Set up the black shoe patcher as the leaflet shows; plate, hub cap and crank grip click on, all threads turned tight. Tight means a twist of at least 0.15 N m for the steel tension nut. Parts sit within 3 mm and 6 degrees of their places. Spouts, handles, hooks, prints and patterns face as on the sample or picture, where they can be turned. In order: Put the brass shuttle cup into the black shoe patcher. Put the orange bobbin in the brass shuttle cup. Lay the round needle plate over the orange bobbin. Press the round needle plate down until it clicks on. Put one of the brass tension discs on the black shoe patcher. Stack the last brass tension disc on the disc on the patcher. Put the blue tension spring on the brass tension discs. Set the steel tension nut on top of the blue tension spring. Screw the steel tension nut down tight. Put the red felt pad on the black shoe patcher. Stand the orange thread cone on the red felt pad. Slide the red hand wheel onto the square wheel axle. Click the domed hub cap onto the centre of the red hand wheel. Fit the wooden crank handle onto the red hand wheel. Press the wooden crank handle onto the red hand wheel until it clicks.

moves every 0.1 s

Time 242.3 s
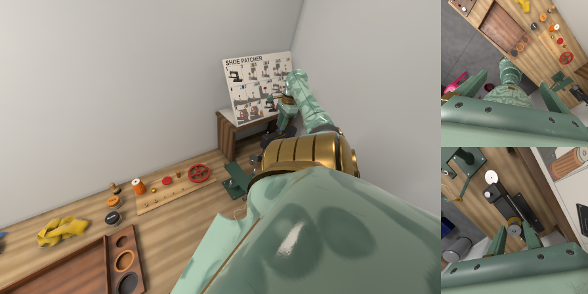C542 R579610405499600498478502598035e582575336 L421528267500600500550500586110e420491197 E440542

R500500500501446501500
R501499500502446501500e501499500
R500499500502445501500
R500499499501445501500e501499500
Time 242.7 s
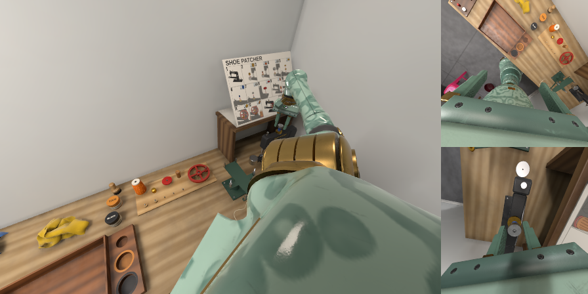C542 R579610405499600498413500549035e582575336 L421529267500600500550500586110e420491197 E440542

R500500499501446501500
R500500500501446501500e501499499
R500499500501456501500
R501499500501478501500
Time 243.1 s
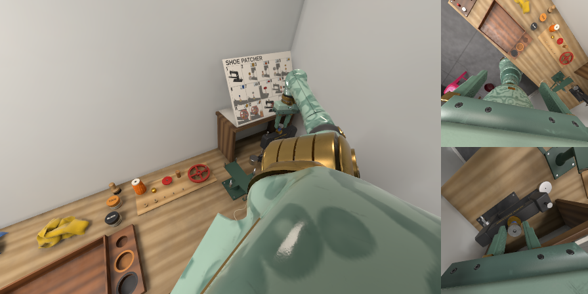C542 R579610405500600497401499485035e583574336 L421528267500600500550500586110e420491197 E440542

hold
hold
R500500499500500500465
hold
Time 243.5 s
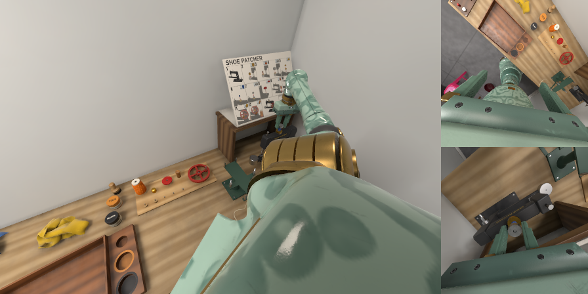C542 R580610405499600498402499480030e582575336 L421528267500600500550500586110e420491197 E440542

R500499500
hold
R500499500500503500500
R501499500499521499500
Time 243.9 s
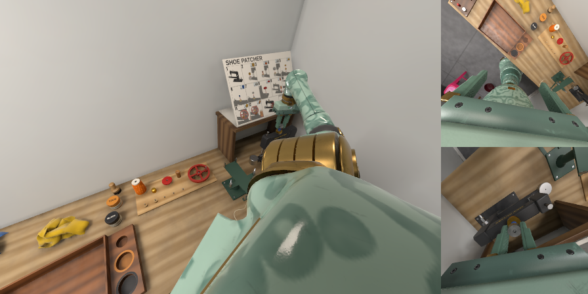C542 R579610405499600498401499486025e582575336 L421528267500600500550500586110e420491197 E440542

R501499500499542499500
R501499500499553498500
R501499500499555498500
R501499500499555499500
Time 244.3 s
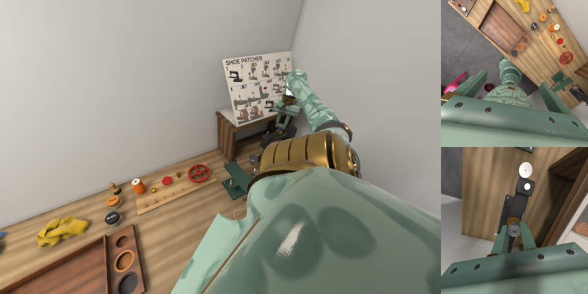C542 R579610405499600498420501560024e585571335 L421528267500600500550500586110e420491197 E440542

R501499500499555499500
R501499500498555499500
R501499500498555499500
R501499500498555498500
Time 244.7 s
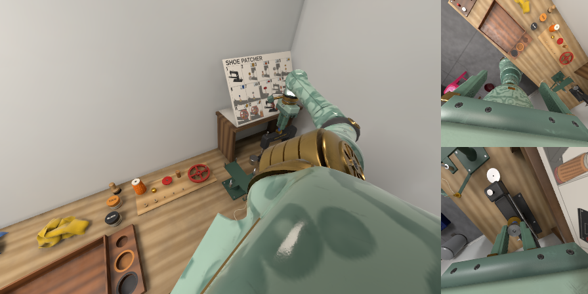C542 R579610405499600498492502600024e588568334 L421528267500600500550500586110e420491197 E440542

R501499500498554498500
R501499500499555499500e502495501
R501499500499555499500e500499501
R501499500498555499500
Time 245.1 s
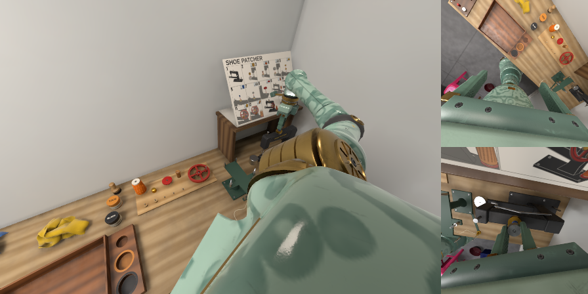C542 R579610404500600498568502573024e589565334 L421528267500600500550500586110e420491197 E440542

R500499501499555499500e499500500
R501499501499555499500
R501499501499555500500e499501501
R501499501499555499500
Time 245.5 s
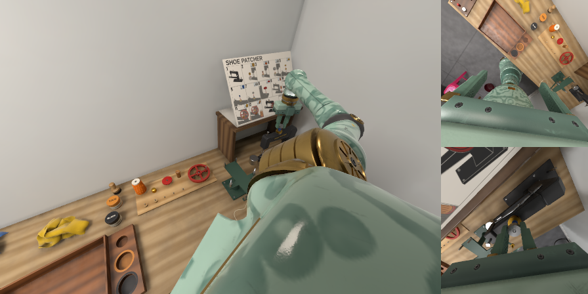C542 R579610404499600497600501498024e589565334 L421528267500600500550500586110e420491197 E440542

R501499500499554499500e499502500
R501499500499554499500
R501499500499555499500e500500499
R501499500499555499500e499502500
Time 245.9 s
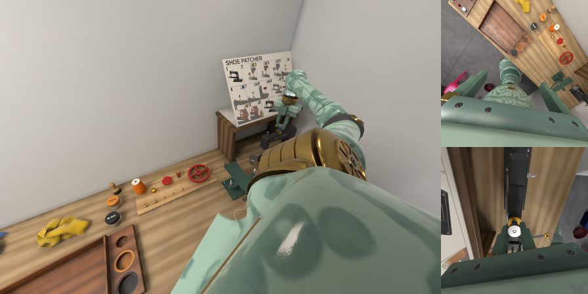C542 R579610405499600498565499424023e589565334 L421528267500600500550500586110e420491197 E440542

R501499500498555499500
R501499500498555499500e499500501
R501499500498552498500
R500499500499533499500
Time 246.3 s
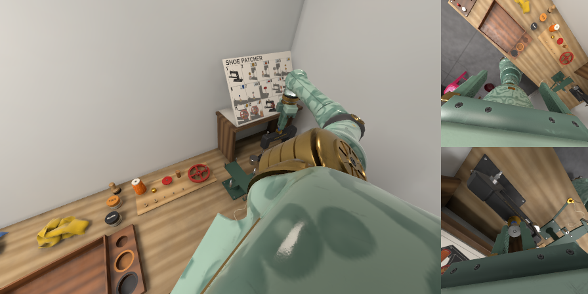C542 R579610404499600498494498400023e589565334 L421528267500600500550500586110e420491197 E440542

R500499500499512499500
hold
R500499500500500500500
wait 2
R500499500500500500512
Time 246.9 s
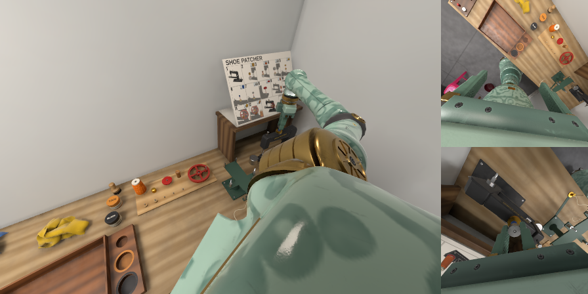C542 R579610404500600498489498401023e589564334 L421528267500600500550500586110e420491197 E440542

hold
hold
R501500500
R501500500500497500500
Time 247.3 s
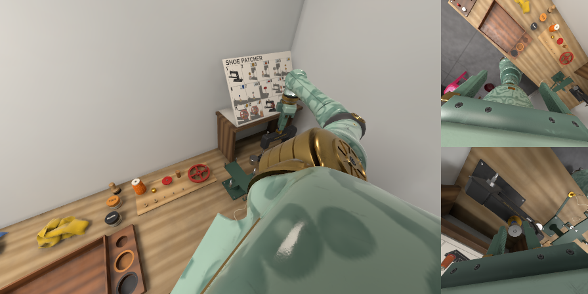C542 R580610405500600498488498401035e589564334 L421528267500600500550500586110e420491197 E440542

R500500500500479501500
R500500499501458501500
R500500499501447501500
R500500499501445501500
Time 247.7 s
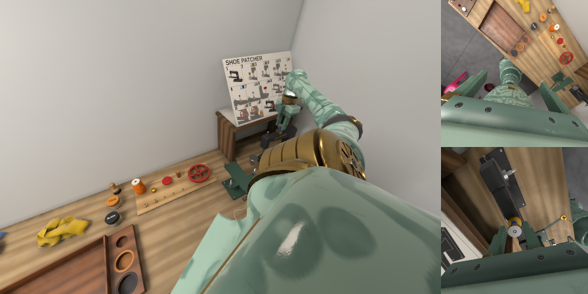C542 R579610405499600498541498409035e588566334 L421528267500600500550500586110e420491197 E440542

R500499500501445501500e494510501
R500499500501446501500
R500500499501446501500
R500500499501445501500
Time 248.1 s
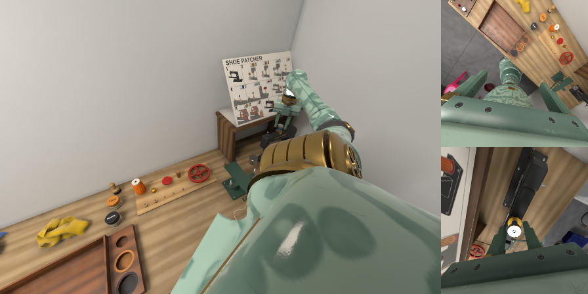C542 R579610405499600498595500469035e586571335 L421528267500600500550500586110e420491197 E440542

R500500500501445501500e493509502
R500500500501446501500
R500500499501446501500
R500500499501445501500
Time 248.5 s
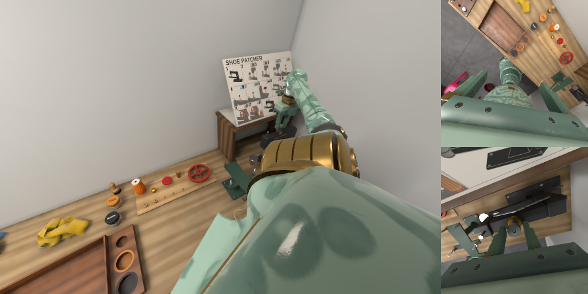C542 R580610404499600497586502550035e583574335 L421528267500600500550500586110e420491197 E440542

R500500500501445501500e497503501
R500499500502446501500e502498500
R500499500502446501500
R500499500501446501500e500499500
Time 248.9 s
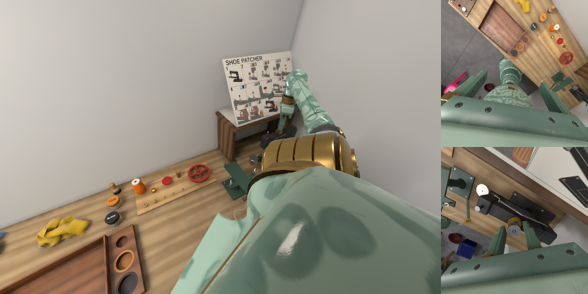C542 R579610405499600498520502598035e582575336 L421528267500600500550500586110e420491197 E440542

R500500500501445501500
R500499500501445501500e500499500
R500500499502446501500
R501499499502446501500e502499499
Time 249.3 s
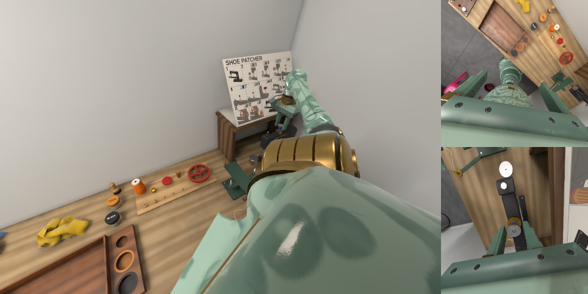C542 R579610405500600498441502581035e582575336 L421528267500600500550500586110e420491197 E440542

R500499500501445501500
R500499500501445501500e501498500
R500500500501446502500
R500500500501448501500e499502500
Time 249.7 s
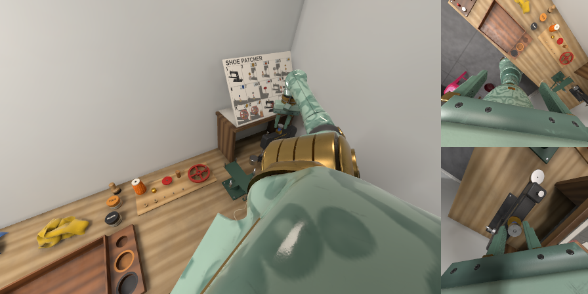C542 R580610405499600497401500510035e582575336 L421529267500600500550500586110e420491197 E440542

R500500499501466501500
hold
hold
R500499500500500500500
hold
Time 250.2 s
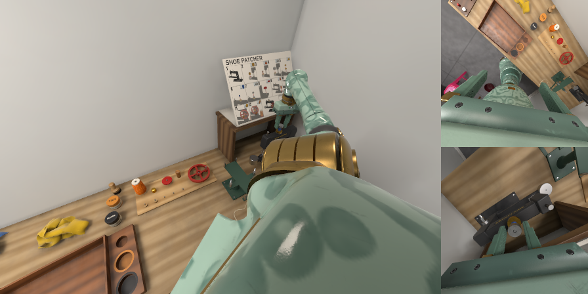C542 R579610405499600498402499480035e582575336 L421528267500600500550500586110e420491197 E440542

R500500500500500500465
hold
hold
hold
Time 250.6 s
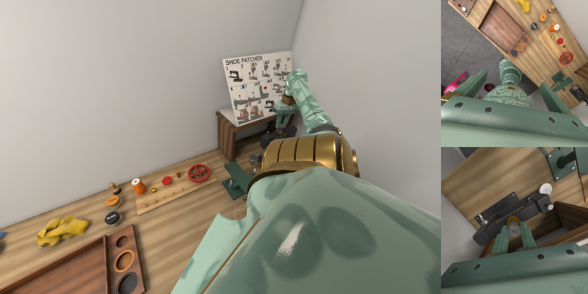C542 R579610405499600498402499480025e582575336 L421528267500600500550500586110e420491197 E440542

R501500499500503499500
R501500499500521499500
R501500499499542499500
R501499499499553499500
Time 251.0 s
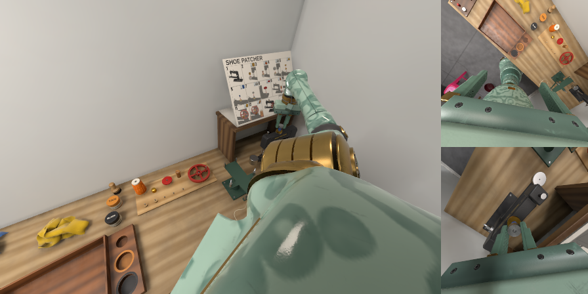C542 R580610405499600498403500522025e584574335 L421528267500600500550500586110e420491197 E440542

R501499499498555499500
R500499500498555499500
R500499500498555498500
R501499500499555498500
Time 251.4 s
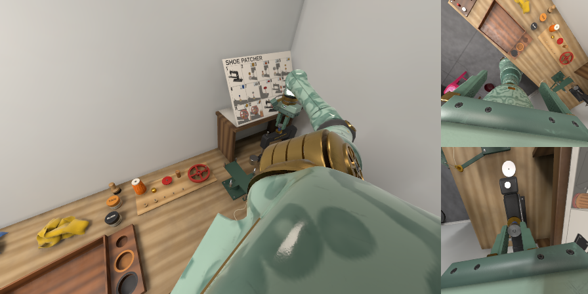C542 R579610405499600498452501588025e586569335 L421528267500600500550500586110e420491197 E440542

R501499500499555498500
R501499500498555499500
R500499500498554499500
R500499500498554499500
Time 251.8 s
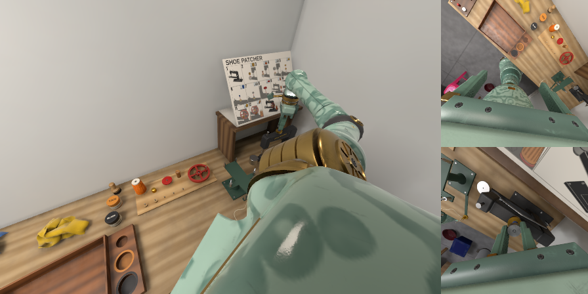C542 R579610405499600498523502597025e589566334 L421528267500600500550500586110e420491197 E440542

R500499500498555499500e499498502
R501499500498555499500
R501499501498555499500e498499502
R501499501498554499500
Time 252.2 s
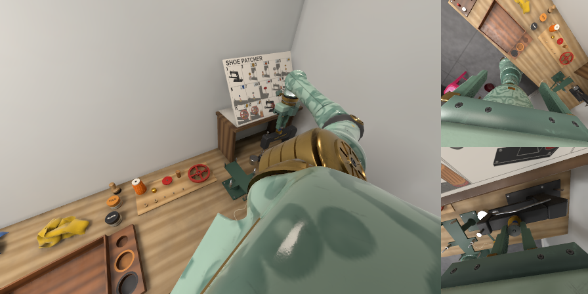C542 R580611404500600497592501539025e589565334 L421528267500600500550500586110e420491197 E440542

R501499501499554499500e498502501
R501499501499555499500
R501499501499555499500e500500499
R501499501500555499500e500502500
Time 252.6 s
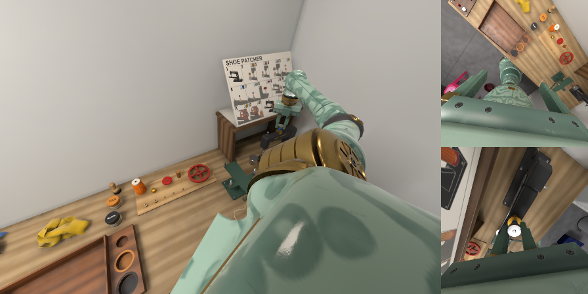C542 R579611404499600497590500457025e589565334 L421529267500600500550500586110e420491197 E440542

R501499501499554498500
R501499501499554498500e499500501
R502499501499555498500
R502499501499555498500e499501500
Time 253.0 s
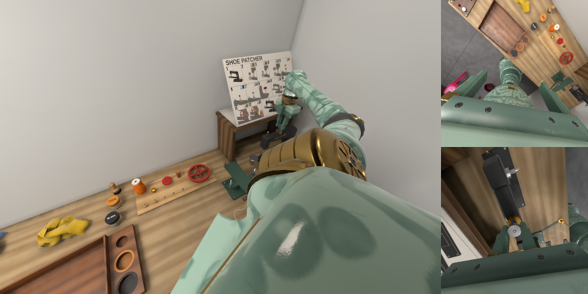C542 R579611404499600497529498404025e589565334 L421528267500600500550500586110e420491197 E440542

R502499500499552498500
R501499500500533499500
R501499500500512499500
hold
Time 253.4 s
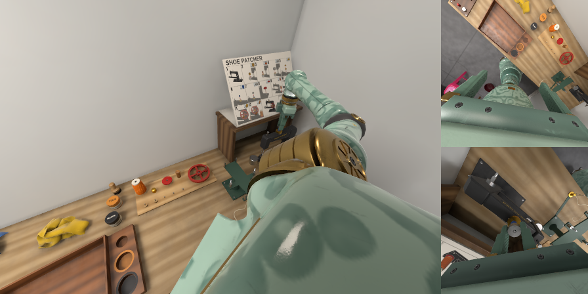C542 R579611404499600498489498401024e589565334 L421528267500600500550500586110e420491197 E440542

R501499500500500500500
R501499500500500500510
hold
hold
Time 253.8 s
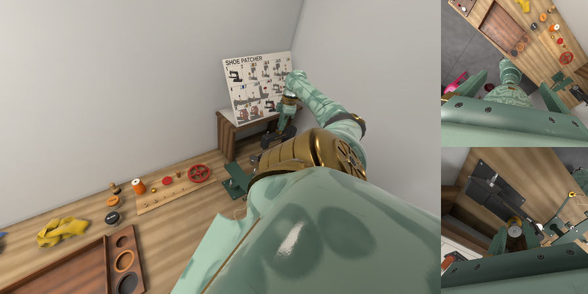C542 R579611404499600498488498401034e589564334 L421528267500600500550500586110e420491197 E440542

hold
R500499500500497500500
R500499500500479500500
R500500500501458501500e495510502
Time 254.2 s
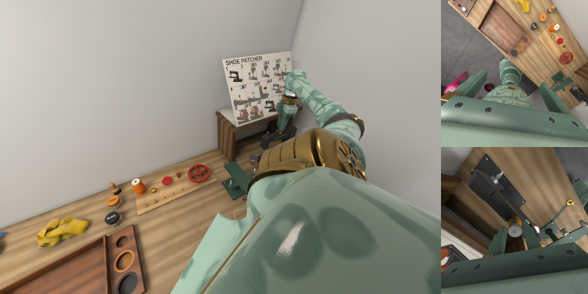C542 R579610405500600498511498401034e589565334 L421528267500600500550500586110e420491197 E440542

R500500499501448501500
R500500499501446501500
R500500499501446501500
R500500500501446501500
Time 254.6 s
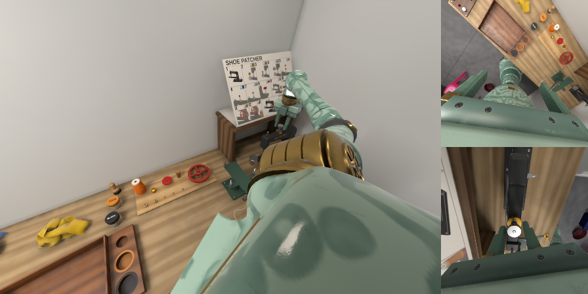C542 R579611405499600498580499441034e587569334 L421528267500600500550500586110e420491197 E440542

R500500500501446501500
R500500500501446501500e493509502
R500500499501446501500
R500500499501446501500
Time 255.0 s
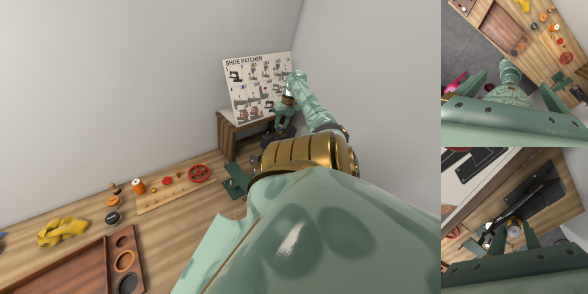C542 R579611404499600498598501519034e584573335 L420529267500600500550500586110e420491197 E440542

R500500500501446501500
R500499500501446501500
R500499500501446501500
R500499500502446501500e502499499
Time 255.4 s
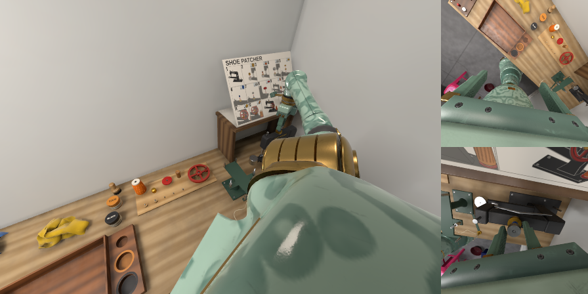C542 R579611405499600497560503580034e582576336 L420529267500600500550500586110e420491197 E440542

R500500499502447501500
R500499499501447501500e502498499
R500499500501446501500
R500499500501446501500e499501500
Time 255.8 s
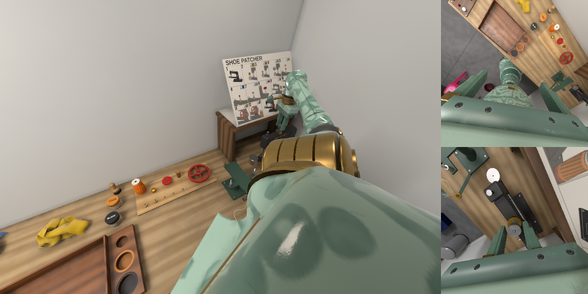C542 R579610405499600497473502596034e582575336 L421528267500600500550500586110e420491197 E440542

R500500500501446501500e500500499
R500500500502446501500e501500499
R500499500502446501500
R501499499501448501500e500500500
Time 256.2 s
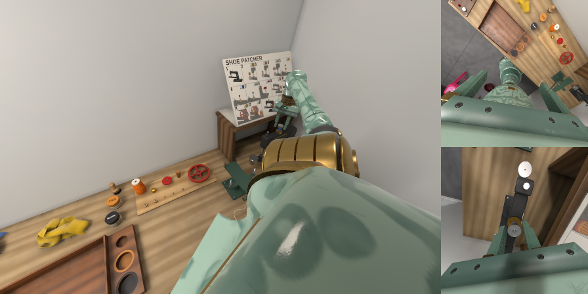C542 R579610405500600498411501545034e582575336 L421528267500600500550500586110e420491197 E440542

R500500499500467501500
R500500500500488500500
hold
hold
